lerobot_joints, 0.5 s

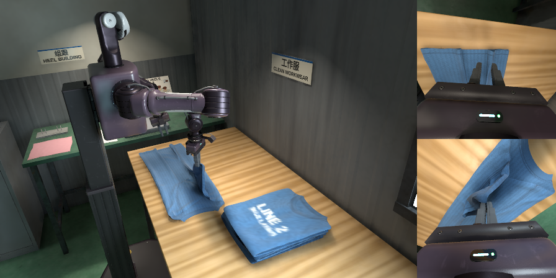R joints 91 37 -113 125 -70 -12 41, 329 -117 144, 0 1 -100, -71 -71 -1, 3. L joints 29 100 -68 131 -44 -22 25, 291 368 112, 17 0 -98, 98 1 17, 22. Torso joints 825. Base. Camera -27 -1240 842, 31 84 -44, 92 -38 -6
{"right_j1.pos": 91.4, "right_j2.pos": 36.7, "right_j3.pos": -113.4, "right_j4.pos": 124.9, "right_j5.pos": -70.2, "right_j6.pos": -12.0, "right_j7.pos": 40.8, "right_grip.pos": 2, "left_j1.pos": 28.6, "left_j2.pos": 99.6, "left_j3.pos": -67.9, "left_j4.pos": 130.8, "left_j5.pos": -44.0, "left_j6.pos": -21.8, "left_j7.pos": 25.0, "left_grip.pos": 20, "t1.pos": 824.8, "forward.pos": 0.0, "left.pos": 0.0, "turn_left.pos": 0.0}

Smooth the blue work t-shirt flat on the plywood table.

{"right_j1.pos": 93.7, "right_j2.pos": 36.3, "right_j3.pos": -111.0, "right_j4.pos": 122.5, "right_j5.pos": -72.0, "right_j6.pos": -7.7, "right_j7.pos": 39.4, "right_grip.pos": 0, "left_j1.pos": 28.6, "left_j2.pos": 99.6, "left_j3.pos": -67.9, "left_j4.pos": 130.7, "left_j5.pos": -44.1, "left_j6.pos": -21.7, "left_j7.pos": 25.0, "left_grip.pos": 20, "t1.pos": 824.8, "forward.pos": -0.2, "left.pos": 0.0, "turn_left.pos": 0.0}
